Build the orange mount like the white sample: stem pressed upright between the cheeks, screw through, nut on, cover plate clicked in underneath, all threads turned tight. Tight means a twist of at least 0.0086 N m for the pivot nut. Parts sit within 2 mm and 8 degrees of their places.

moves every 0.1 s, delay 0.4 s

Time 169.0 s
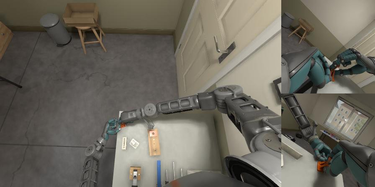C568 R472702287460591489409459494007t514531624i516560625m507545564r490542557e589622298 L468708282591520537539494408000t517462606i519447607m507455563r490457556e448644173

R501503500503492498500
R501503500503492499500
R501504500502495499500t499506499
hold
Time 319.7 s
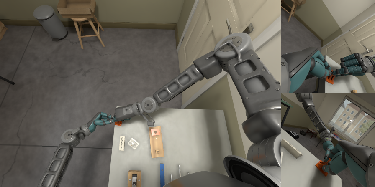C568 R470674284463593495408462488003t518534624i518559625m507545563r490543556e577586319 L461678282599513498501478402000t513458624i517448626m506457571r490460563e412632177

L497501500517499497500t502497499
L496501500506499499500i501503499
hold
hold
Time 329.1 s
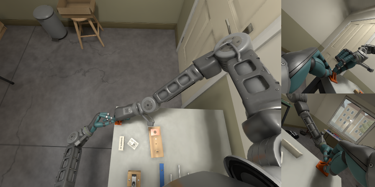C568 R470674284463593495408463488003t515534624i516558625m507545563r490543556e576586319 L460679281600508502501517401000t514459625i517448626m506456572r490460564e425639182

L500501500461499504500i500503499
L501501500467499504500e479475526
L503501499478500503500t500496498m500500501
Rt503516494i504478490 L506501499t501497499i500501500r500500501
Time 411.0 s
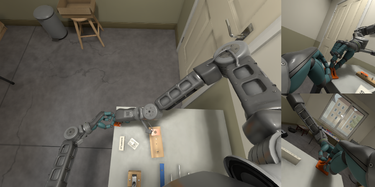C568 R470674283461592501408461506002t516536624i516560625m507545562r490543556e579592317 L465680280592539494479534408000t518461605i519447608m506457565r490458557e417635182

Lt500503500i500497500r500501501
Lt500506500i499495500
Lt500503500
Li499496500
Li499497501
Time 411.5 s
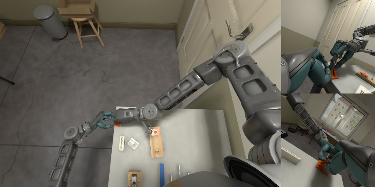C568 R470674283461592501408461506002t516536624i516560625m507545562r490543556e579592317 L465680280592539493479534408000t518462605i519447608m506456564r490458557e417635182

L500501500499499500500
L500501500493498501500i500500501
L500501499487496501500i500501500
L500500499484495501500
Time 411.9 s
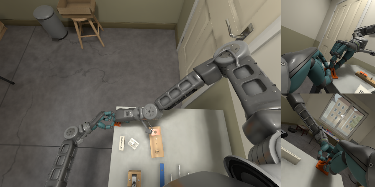C568 R470674283461592501408461506002t516536624i516560625m507545562r490543556e579592317 L465680280592539493478534408001t518466605i518442607m506456565r490458557e417635182

L500500499483494501500
L500500499483494502500
L500500499483495502500i500500499
Rt500509497i503484494 L501500500484495502500i500498499m500500501r500500501
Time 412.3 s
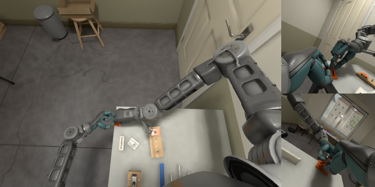C568 R470674283461592501408461506002t516536624i516560625m507545562r490543556e579592317 L465680280592539492481524405002t518465605i518441608m506456565r490458557e415634181

L501501500484494503500i500498500m500501503r500501503
L500500499484495504500t500501501m500501505r500501505e481484504
L500500499485495503500m500500505r500501505
L500500500490497502500
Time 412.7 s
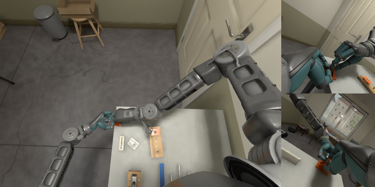C568 R470674283461592501408461506002t516536624i516560625m507545562r490543556e579592317 L464680280592539489489499401002t518465605i518441608m506456565r490458557e409630179

Lm500500502r500500502
Lm500500502
Lt499500500r500500501
L501500499501500500500t499499500i500501500m500499503r500500502
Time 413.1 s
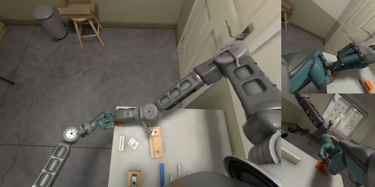C568 R470674283460592501408461506002t516536624i516560625m507545562r490543556e579592317 L464680280591540487497476403003t518466606i518440608m506457570r490460562e403624180

L501500500506502498500t500498499i500502499m500499501
L500500500512504497500t500497499i500503499m500500498r500499498
L501501500515505497500t500497499i500503499m500500497r500500497
L500500500516505497500t500497499i500503499m500500497r500500497
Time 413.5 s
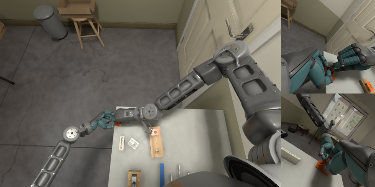C568 R470674283460592501408461506002t516536624i516560625m507545562r490543556e579592317 L464680280590541487498473404003t518466606i518439608m506457572r490460564e402623181

L500500500517503496500t500502501i500500501m500500503r500501503
L500500500518502495500t501500500i500502500m500500502r500500502
L501500499518501496500t501497499i501504499m500500499r500499499
L501500500517500497500t500501501i500499501m500500502r500500501
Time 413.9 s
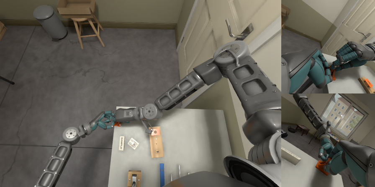C568 R470674283460592501408461506002t516536624i516560625m507545562r490543556e579592317 L465680280591540488491490401000t518463605i519443607m506457571r490459563e406627179

L501500500511500498500t499501501i499498501m500500502
Li499498501
L500500499t499501501
L501501499t500501502
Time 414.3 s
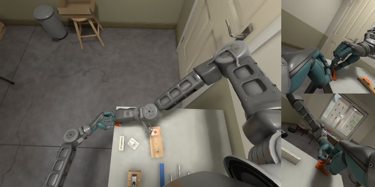C568 R470674283460592501408461506002t516536624i516560625m507545562r490543556e579592317 L465680280593536496489517402000t518462605i519445607m507457571r490459563e414633177

hold
Lt500500501
Lt500495500i501505500
hold
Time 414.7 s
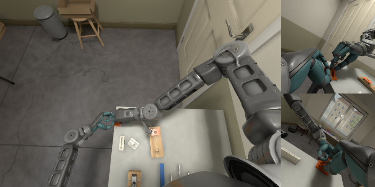C568 R470674283460592501408461506002t516536624i516560625m507545562r490543556e579592317 L465680280594535498489523403000t517463606i518443608m507457574r490460566e417635177

Lt500496500i501505500
Lt500499498i500502498
Lt500495496i500504496m500500498r500499498
Lt500492494i501507495m500500497r500500497
Lt501491495m500500497r500500497
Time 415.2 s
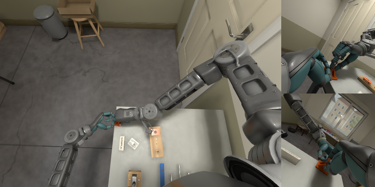C568 R470674283460592501408461506002t516536624i516560625m507545562r490543556e579592317 L464680280594535498489523403000t518461607i519446609m507457574r490460566e417635177

Lm500500497r500500497
Lm500500497r500500497
Li502508495m500500497r500500497
Lm500500497r500499497
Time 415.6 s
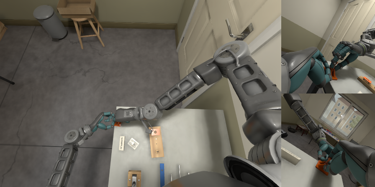C568 R470674283460592501408460506002t516536624i516560625m507545562r490543556e579592317 L465680280594535498489523403000t518461606i519446608m507457571r490460563e417635177

hold
Lm500500497r500499498
Lt501496497i500504497m500500502r500501502
Lt499504500i500496500m500500504r500501503
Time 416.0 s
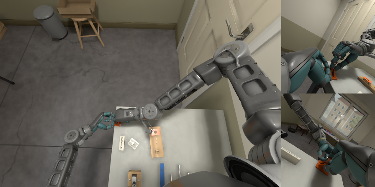C568 R470674283460592501408460506002t516536624i516560625m507545562r490543556e579592317 L465680280594535498489523403000t518461606i520446608m507456568r490460560e417635177

Lt500504500i500495500m500500505r500501504
Lm500500503r500500503
Lt502503500i498498500m500500502
Lm500500502r500500502
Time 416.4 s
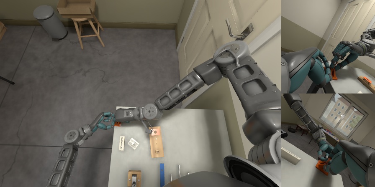C568 R470674283460592501408460506002t516536624i516560625m507545562r490543556e579592317 L465680280594535498489523403000t518461606i520446608m507457567r490459559e417635177

Lt502500500i498501500
Lt501495499i500505499m500500502
Rt501510497 Lt501490498i502510497r500500501
Lt500487496i502512495
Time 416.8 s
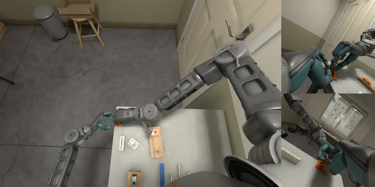C568 R470674283460592501408460506002t516536624i516560625m507545562r490543556e579592317 L465680280594535498489523403001t519465606i519441608m507457571r490460563e417635177

Lt498490496i502510496m500499501r500500501
hold
Lt498490495r500500501
Lt500489494
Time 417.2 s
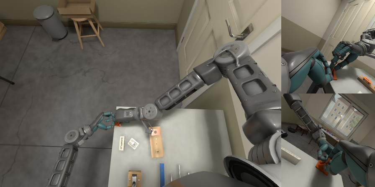C568 R470674283460592501408460506002t516536624i516560625m507545562r490543556e579592317 L465680280594535498489523403000t520462606i519446607m507457573r490460564e417635177

hold
hold
Lt500488493i498508495
hold
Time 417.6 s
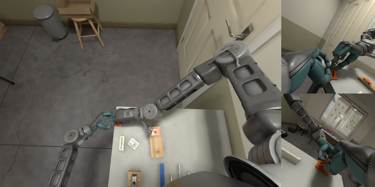C568 R470674283460592501408460506002t516536624i516560625m507545562r490543556e579592317 L464680280594535498489523403000t518461607i522448607m507456574r490460565e417635177

hold
Lt502493496i497504497
Lt501500499i499498500
Lt498506501i501493502
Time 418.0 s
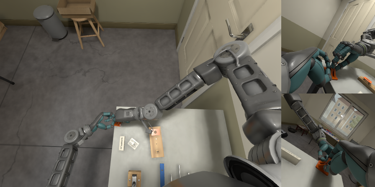C568 R470674283460592501408461506002t515535624i516559624m507545562r490543556e579592317 L464680280594535498489523403000t517460607i524450607m507456574r490460565e417635177

Rt503511497 Lt498506501i503493501
Lt499505501i501494502
Lt502504501i499496501
Lt503503501i497498501
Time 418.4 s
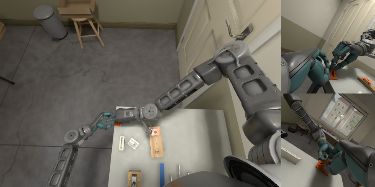C568 R470674283461592501408461506002t515535624i516559624m507545562r490543556e579592317 L465680280594535498489523403000t515459605i522449606m507456574r490460565e417635177

Lt500501500i499500500
Lt499500500i499500500
Lt501502501i497499500m499501500
hold
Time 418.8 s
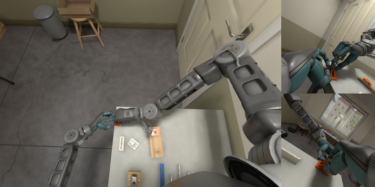C568 R470674283461592501408461506002t516535624i516559624m507545562r490543556e579592317 L465680280594535498489523403000t516464606i522442608m507456574r490460565e417635177

Lt501505501i498496500
L500500499497500501500t501506501i499497500
L500500499493500501500i499498500
L500501500489501503500t500504501e484489504
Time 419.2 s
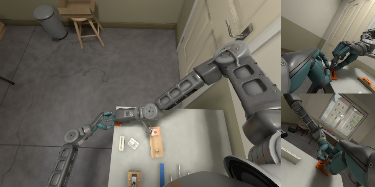C568 R470674283461592501408461506002t516535624i516559624m507545562r490543556e579592317 L465680280594535498489523403000t517464606i520441608m506456574r490460565e417635177

L500500500485501504500t499500500
L498500500484499504500t499499500
L500500499485496503500
L501500499486495502500t500499500
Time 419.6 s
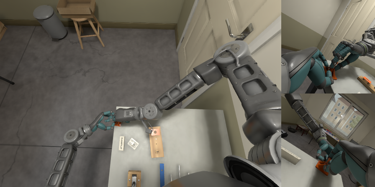C568 R470674283461592501408461506002t516536624i516560624m507545562r490543556e579592317 L465680280593537494488514402008t518470607i518438608m506457574r490460566e413633178

L500500499486496502500
L500500499487496503500
L500500499490497503500
L500500499494498501500
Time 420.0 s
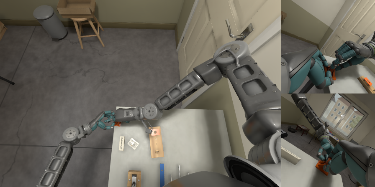C568 R470674283460592501408461506002t516536624i516560624m507545562r490543556e579592317 L465680280591539489492491401007t517469607i518438608m506457574r490460566e406627179

hold
hold
L501500500507503499500
L501500500513505497500
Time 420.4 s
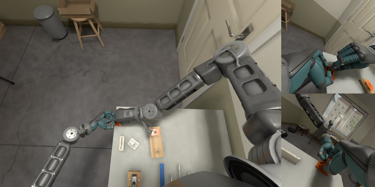C568 R470674283460592501408461506002t516536624i516560624m507545562r490543556e579592317 L464680280591541487497477403006t517469607i518438608m506457574r490460566e403624180

L501501500515506497500
L501501500514505497500
L501500500514503497500
L501500499513501496500
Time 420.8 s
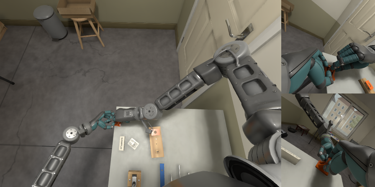C568 R470674283461592501408461506002t516536624i516560624m507545562r490543556e579592317 L465680280591540487494482402006t517469607i518438608m506457574r490460566e403625180

L501500499511500497500
L501500500509500498500
L500501500506500499500
hold
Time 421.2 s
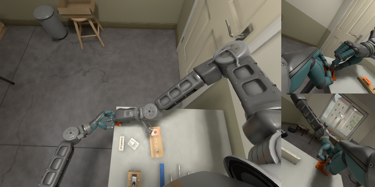C568 R470674283461592501408461506002t516536624i516560624m507545562r490543556e579592317 L465680280592538490488503401006t517469607i518438608m506457574r490460566e409630179

L501500499
hold
Lt500495500i500505500
hold
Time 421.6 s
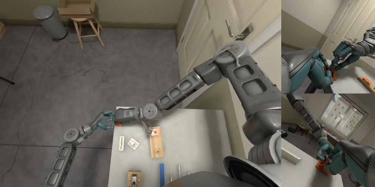C568 R470674283461592501408461506002t516536624i516560624m507545562r490543556e579592317 L465680280593536494488515402006t518468606i518438608m506457574r490460566e414633178

Li501505500
Lt500502500
Lt500499498i500503498
Lt500497498i500503498m500499498r500500498
Li501503498m500500497r500500497
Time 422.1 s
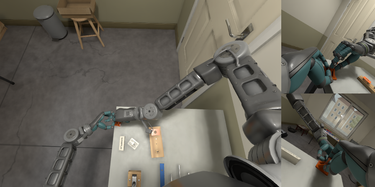C568 R470674283461592501408461506002t516536624i516559624m507545562r490543556e579592317 L465680280593537494488515402002t517466607i518441608m506457574r490460566e414633178

Lm500500497
Lt500498499i500503499m500500497r500500497
Lt501497499i500503499m500500497r500500497
Lt500499500i500502500m500500497
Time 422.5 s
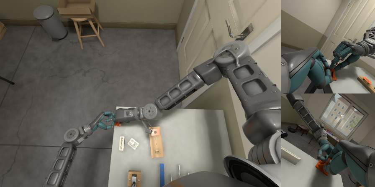C568 R470674283461592501408461506002t516536624i516560624m507545562r490543556e579592317 L465680280593536494488515402000t517464605i519444607m506457572r490460564e414633178

Lt500498500i500502500m500500497r500499498
Lt500497499i500503499m500499498
Lt501496499i501504499m500499498r500499498
R500500499 Lt501495498i501505498m500499498r500499498
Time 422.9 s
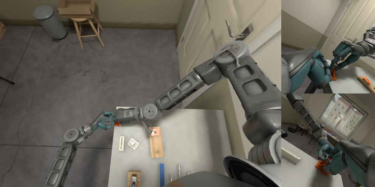C568 R470674283461592501408461506002t516536624i516560624m507545562r490543556e579592317 L465680280593536494488515402000t518463605i519446606m506457568r490460560e414633178

Lm500499498
Lt500494497i501506497r500499498
Ri502486495 Lm500500499
Lm500500499
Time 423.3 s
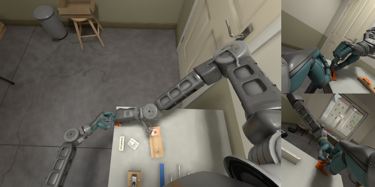C568 R470674283461592501408461506002t516535624i516559624m507545562r490543556e579592317 L465680280593537494488515402000t518462606i519447607m506456565r490458558e414633178

Lt500493497
R500502500500500502500 Lt501492496i501507496
R500503500 Li501508496
R501503499500500502500
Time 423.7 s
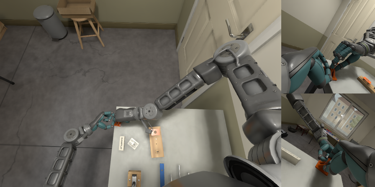C568 R470674283461592501408461506002t517535624i516559624m507545562r490543556e579592317 L465680280593537494488515402000t518463606i519447607m506455564r490457556e414633178

hold
R500503499500500501500
hold
hold
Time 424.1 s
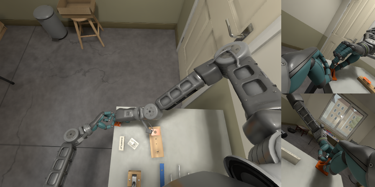C568 R470674283459591501409459506002t516535624i516559624m507545562r490543556e580593316 L465680280593537494488515402000t518462606i519447607m506455563r490457556e414633178

Lt501493496i501506496m500500501r500500501
Lt500501499i500497499m500500502r500501502
Lt500503500i500495500m500500503
Lr500501502
Lt501503501m500500502r500500502
Lt502502501m500500502r500500502
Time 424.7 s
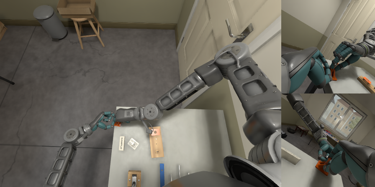C568 R470674283459591501409459506002t516535624i516559625m507545562r490543556e581594316 L465680280593537494488515402000t518463606i519447607m506455563r490457556e414633178

Li499500500
Lt501499500i500503500m500500502r500500501
Lt500493498i501509498r500500501
Lt500488496i502512495r500500501
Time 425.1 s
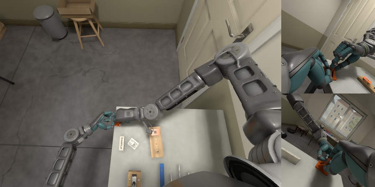C568 R470674283459591501409459505002t516535624i516559625m507545562r490543556e581594316 L465680280593537494488515402001t518465605i519442607m506455567r490458559e414633178

L500500500t498490496i502511495
Lm500500501r500500501
Lt499490495
hold
Lt500489494
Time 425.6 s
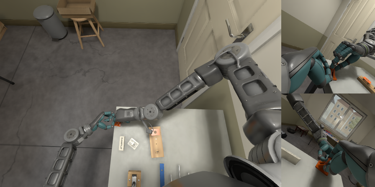C568 R470674283459591501409459506002t516535624i516559625m507545562r490543556e581594316 L465680280593536494488515402000t519463605i519446607m506455569r490458561e414633178

Lt500488494
hold
Li501510494
Lt500488494
Lt496498499i503502499
Lt494500499i502499500
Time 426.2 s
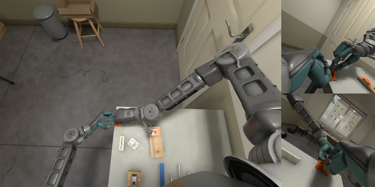C568 R470674283459591501409459506002t516535624i516559625m507545562r490543556e581594316 L465680280593537494488515402000t517462607i519447608m506455569r490458562e414633178

Lt493501499i502497500
R500503500 Lt496502499i502496501
Lt500503499i498495501
L501501498t504503499i495495501
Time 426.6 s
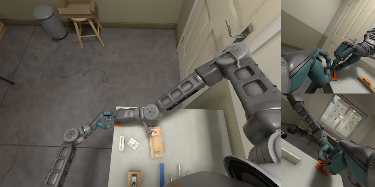C568 R470674283459591501409459505002t516535624i516559624m507545562r490543556e581594316 L465680280593537494488515402000t516462607i524449607m506455569r490458562e414633178

Lt506503500i494496501
Lt505501500i496500500
Lt502495499i499506499
Lt500490497i501511497
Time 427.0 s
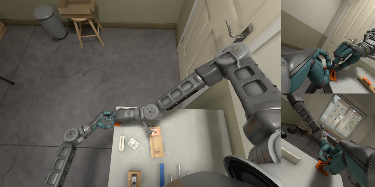C568 R470674283459591501409459505002t516535624i516559624m507545562r490543556e581594316 L465680281593536494488515402000t513463606i525446606m506455569r490458562e414633178

Lt500488496i502512495
Lt499491496
hold
Lt499491495
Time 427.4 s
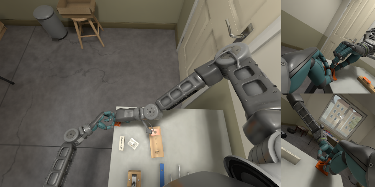C568 R470674283459591501409459506002t516535624i516559625m507545562r490543556e581594316 L465680280593537494488515402000t519464605i519445607m506455569r490458562e414633178

Lt499490495i501509494
hold
Li500510494
Lt500489495
